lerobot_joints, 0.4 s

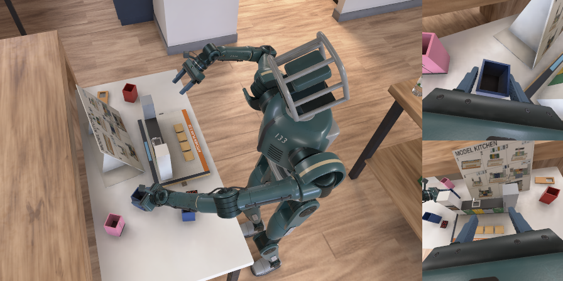R joints 122 124 -104 132 -95 61 -1, 355 -447 304, 76 12 -64, 16 -99 1, 68. L joints 84 -4 -136 53 -123 3 62, 637 -91 63, 53 -55 -64, -72 -70 1, 61. Torso joints 485. Base. Camera 589 669 1411, -20 -57 -80, -95 31 2
{"right_j1.pos": 121.6, "right_j2.pos": 124.5, "right_j3.pos": -104.0, "right_j4.pos": 132.2, "right_j5.pos": -94.9, "right_j6.pos": 60.7, "right_j7.pos": -0.7, "right_grip.pos": 61, "left_j1.pos": 84.4, "left_j2.pos": -3.7, "left_j3.pos": -135.6, "left_j4.pos": 52.8, "left_j5.pos": -122.5, "left_j6.pos": 3.0, "left_j7.pos": 61.7, "left_grip.pos": 56, "t1.pos": 484.6, "forward.pos": 0.0, "left.pos": 0.0, "turn_left.pos": 0.0}

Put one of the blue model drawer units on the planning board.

{"right_j1.pos": 121.6, "right_j2.pos": 124.5, "right_j3.pos": -104.0, "right_j4.pos": 132.2, "right_j5.pos": -94.9, "right_j6.pos": 60.7, "right_j7.pos": -0.7, "right_grip.pos": 61, "left_j1.pos": 85.0, "left_j2.pos": -3.3, "left_j3.pos": -135.1, "left_j4.pos": 53.7, "left_j5.pos": -122.5, "left_j6.pos": 3.4, "left_j7.pos": 61.5, "left_grip.pos": 40, "t1.pos": 484.7, "forward.pos": 0.0, "left.pos": 0.0, "turn_left.pos": 0.0}
